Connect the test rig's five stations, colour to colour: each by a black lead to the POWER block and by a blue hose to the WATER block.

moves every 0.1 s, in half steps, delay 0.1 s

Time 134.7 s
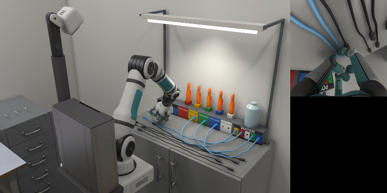C523 R511710657469589533439455565039t500528600i513496647m516522608r484522608l486496647e490595564

R500506500
R498508499
R497512497
R497512497
Ri501498501l499498501
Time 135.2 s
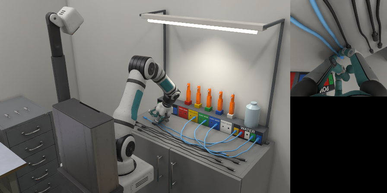C523 R512712657469589533439455565039t500528600i513497646m516522608r484522608l487497646e491596565

Ri502497502l498495501
Ri504495503l497493502
Ri505493504l496491503
Ri481504487l520503487
Ri480505485l521505485
Ri482505487l517506487
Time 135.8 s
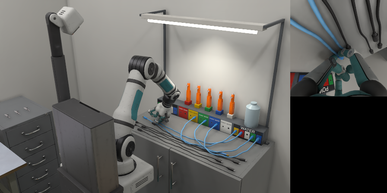C523 R511712657469589533439455565039t500528600i509498644m516522608r484522608l491497644e491596565

Ri485501490l514502491
Ri485499491l514500492
hold
Rl513500492
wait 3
Ri480504484l521505483
Ri479504483
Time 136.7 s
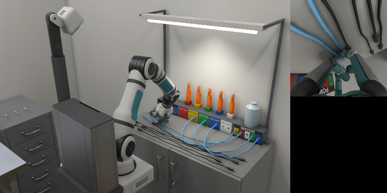C523 R511713657469589533439455565039t500528600i509500643m516522608r484522608l491499643e491596566

Rl521504483
Ri480501485l520502485
Rl520501485
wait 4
R501480498
R501460498500504500500
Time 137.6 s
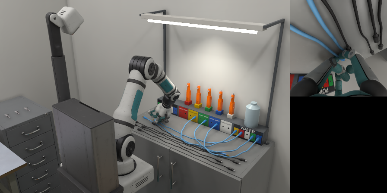C523 R511713657469589533439455565039t500528600i508502642m516522608r484522608l492501642e491596566

R505460497500518500500
R508472496500532500500
R512476494500540500500
R515482494500544500500
R518488494500544500500
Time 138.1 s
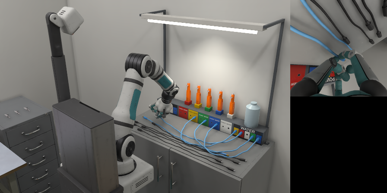C523 R514704657477589539454455577039t500528600i508502642m516522608r484522608l492502642e487591559

R521492494500544500500
R526496493500546500500
R528502491500546500500
R528502491500544500500
R529502493501544498500
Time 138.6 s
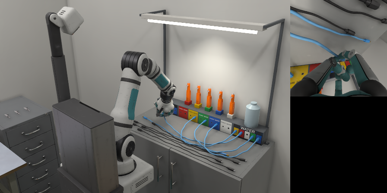C523 R521702656497589545495455589039t500528600i508502642m516522608r484522608l492502642e483587554

R529502493498544499500
R529500493498546499500
R529500493500546500500
R529502493500546500500
R531504494500544500500
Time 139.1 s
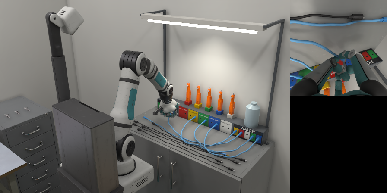C523 R529702654514589543529455584039t500528600i508502642m516522608r484522608l492502642e482587553

R534504499501542498500
R542510508500536500500
R547516518500528500500
R543516520500518500500
R532512518500510500500
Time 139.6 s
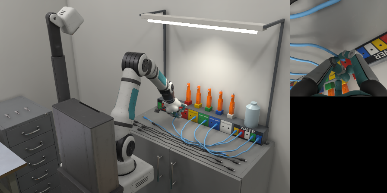C523 R540704655528589535557455569039t500528600i508502642m516522608r484522608l492502642e485590559

R517508508
R504504501
R501500498501500498500
hold
R498500499
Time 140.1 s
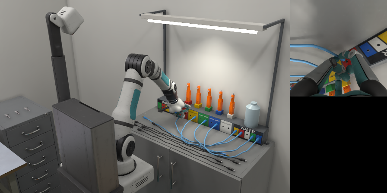C523 R545706658530589534559455566039t500528600i508502642m516522608r484522608l492502642e487593562

hold
R503498503
R508498506501500498500
R508500506
R505500507
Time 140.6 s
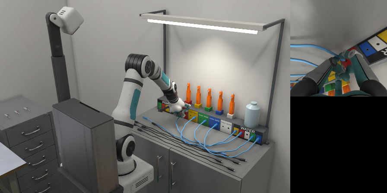C523 R546705659531589534559454566039t500528600i508502642m516522608r484522608l492502642e487593563

R505500504
R505502504
R505500504
R505498504
hold
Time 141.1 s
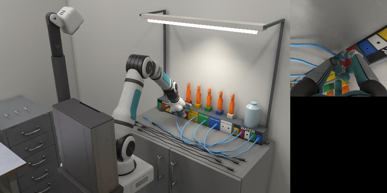C523 R547705661531589534559454566039t500528600i508501642m516522608r484522608l492501642e488594564

hold
R502500501
hold
R502500501503500500500
R505498504505500497500
R507496508508500493500
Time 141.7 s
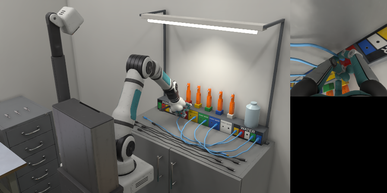C523 R547705661531588535559453566039t500528600i508500642m516522608r484522608l492500642e488594564

R508496509508500493500
R510496510509500492500
R511496512510500490500
R510496510509500492500
R510496513508500493500
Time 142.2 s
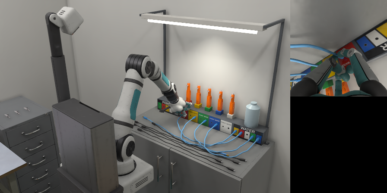C523 R549704663537584540556445562039t500528600i508495643m516522608r484522608l492495643e487594563

R513496516508500496500
R515496517
R516496518
R518496519
R518496519
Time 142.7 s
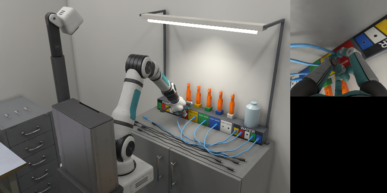C523 R550703664538582542555443561039t500528600i508491643m516522608r484522608l492491643e488594564

R516492521
R518494522
hold
R516496518
hold
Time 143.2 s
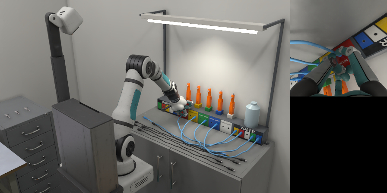C523 R551703665538582542555443561039t500528600i508487643m516522608r484522608l492487643e488594564

hold
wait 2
R507502511
R499508502
R493512492
R490512490
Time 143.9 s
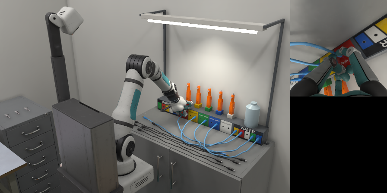C523 R550703664538582543555443561039t500528600i508492643m516522608r484522608l491491643e488594564

R493508492
R498504496501500498500
hold
R500502500
Ri498499497l502499497
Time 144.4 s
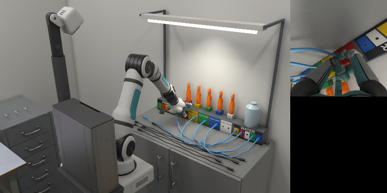C523 R549705663539581544554441560039t500528600i508500642m516522608r484522608l491500642e487593563

Ri511496500l489496500
hold
Ri511496500l489496500
Ri504498503l496498503
Ri497500503l504500503
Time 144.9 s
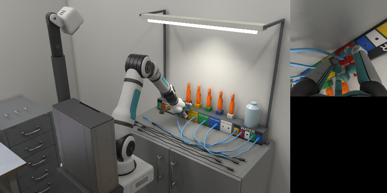C523 R549705663539581544554441560039t500528600i518496641m516522608r484522608l481496641e487593563

Ri492501502l509501501
Ri494500502l506500502
Ri498499502l503500502
Ri500499502
Rl500500501
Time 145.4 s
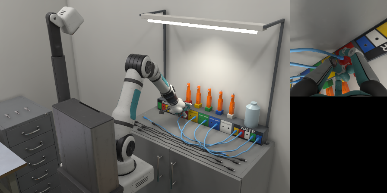C523 R549705663539581544554441560039t500528600i514496646m516522608r484522608l486496646e487593563

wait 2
R495480491496500502500
R492460478492502507500
R495454452491514511500
R506464425490528512500
R521476404490542510500
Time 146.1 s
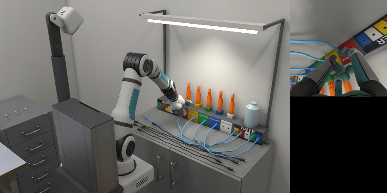C523 R548698658537585538560447560039t500528600i514496646m516522608r484522608l486496646e485590558

R537488394494550508500
R547500391497554503500
R551508395498556499500
R552510398500556497500
R553510396500556497500
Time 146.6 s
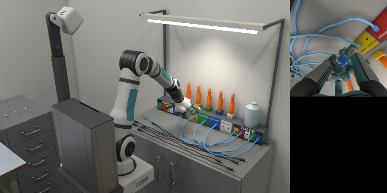C523 R558695629545588516583453528039t500528600i514496646m516522608r484522608l486496646e483585548

R553510396498558499500
R552510398498558499500
R553510399500556497500
R553510399497554497500
R553510399497554497500
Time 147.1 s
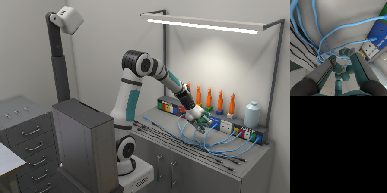C523 R572698600547588491586452481039t500528600i514496646m516522608r484522608l486496646e487585544

R552510403498554499500
R543510414498548499500
R537508429498538499500
R527506447498528499500
R518504465498518499500
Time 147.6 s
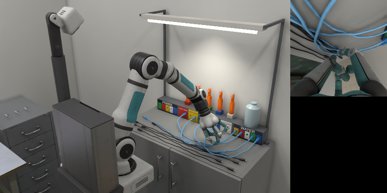C523 R584700575538587469568451446039t500528600i514496646m516522608r484522608l486496646e495587543

R507502482498510499500
R502502494
hold
hold
hold
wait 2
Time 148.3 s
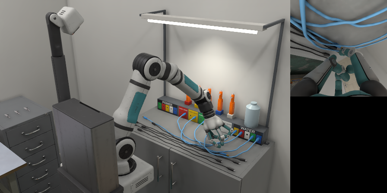C523 R587700570536587465563450440039t500528600i514496646m516522608r484522608l486496646e497588543

R499502502
hold
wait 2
R499502502504510498500
R499504504508520499500
R499506507508526499500
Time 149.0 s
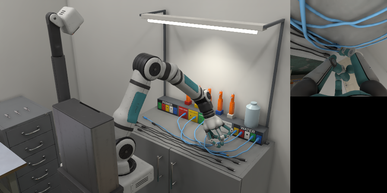C523 R587700571535587465560450438039t500528600i514496646m516522608r484522608l486496646e497588543

R499508507510532498500
R498508509511532496500
R498508506511532496500
R499508507511532496500
R498508509509532495500
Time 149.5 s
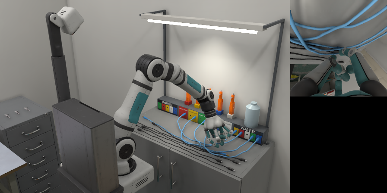C523 R586702573527590465535457417039t500528600i514496646m516522608r484522608l486496646e501591546

R498508509509532495500
R498508509509530495500
R496518505507526495500
R496526499504522495500
R494524495503514497500
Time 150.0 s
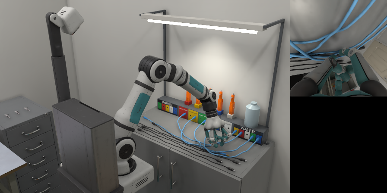C523 R586705575521591465510462408039t500528600i514496646m516522608r484522608l486496646e503592547

R490520490501506498500
R492518491
R495514493
R497510500
R499508507500496500500
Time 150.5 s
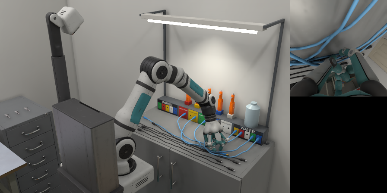C523 R584710574520591464503463407039t500528600i514496646m516522608r484522608l487496646e505593548

R502506517500490500500
R502504522500488500500
R501504527500486500500
R501504527502484501500
R501502524502486501500l498496502
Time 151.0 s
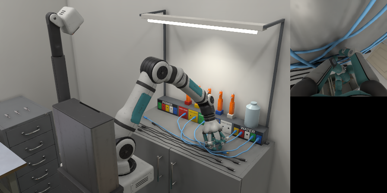C523 R584711578523591466511462408039t500528600i514496646m516522608r484522608l488499645e505594550

R501502518500490500500
R501500511500494500500
R501492506501496498500
R500476503
R500464500500496500500
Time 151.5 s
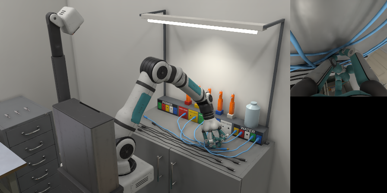C523 R585710583526591468519463409039t500528600i514496646m516522608r484522608l488497646e504594551

R501468498497486503500
R503480497495474503500
R502488494492470504500
R502494494492468504500
R502496494492468504500
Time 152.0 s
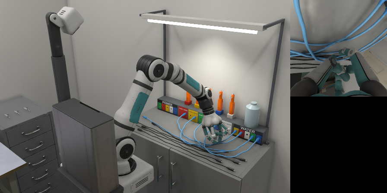C523 R586703583529591469535460415039t500528600i514496646m516522608r484522608l487496647e501591548

R502496494492468504500
R502498494493468502500
R502498494492468501500
R502496494492466501500
R502496494492466501500
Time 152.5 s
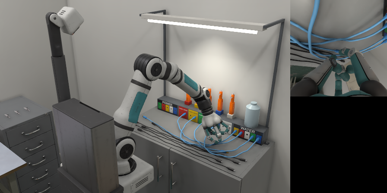C523 R587701581537589473562455436039t500528600i514496646m516522608r484522608l487496647e497589545

R502496494491468498500
R501496496491470498500
R501498496493474499500
R501500496496480499500
R501500498497490500500
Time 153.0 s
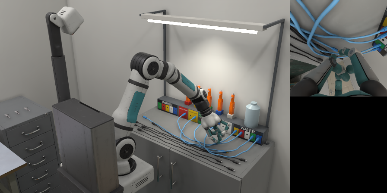C523 R587700580544587477576451458039t500528600i514496646m516522608r484522608l487496647e495587543

hold
R498502499500500500500
hold
R500504497
R500522484500498500500
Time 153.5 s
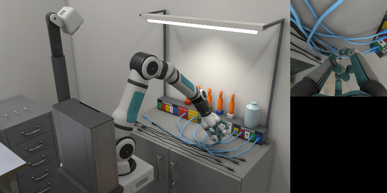C523 R587700580545587478578450463039t500528600i514496646m516522608r484522608l487496647e494587543

R500540472500496500500
R500548472500494500500
R498546480
R499538489
R499528494
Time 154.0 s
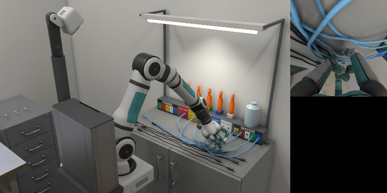C523 R587709575545587479579450465039t500528600i514496646m516522608r484522608l487496647e497588543

hold
R501512498
Ri500496502
Ri501494503
Ri499496502l512501496
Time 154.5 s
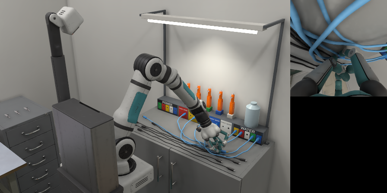C523 R587712575546587479579450465039t500528600i513498646m516522608r484522608l487499645e499589544

Ri494500500l522504484
Ri479505485l520504485
R501510496500500500500l521504483
Rl521501482
Rl522499482
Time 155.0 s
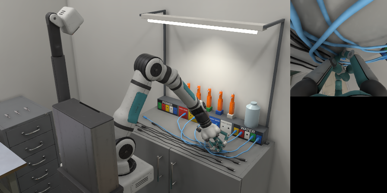C523 R587713575546587480579450465039t500528600i509502644m516522608r484522608l495502641e499589544

Ri482500488
hold
hold
hold
R498500499
R500482497
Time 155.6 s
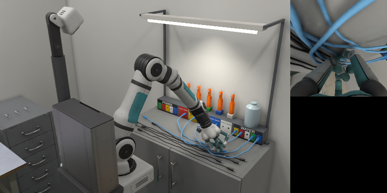C523 R587713575546587480579450465039t500528600i509502644m516522608r484522608l495502641e499589544

R501464498500496500500
R506454499500484500500
R510456500500470500500
R516464503500460500500
R519472505502458501500
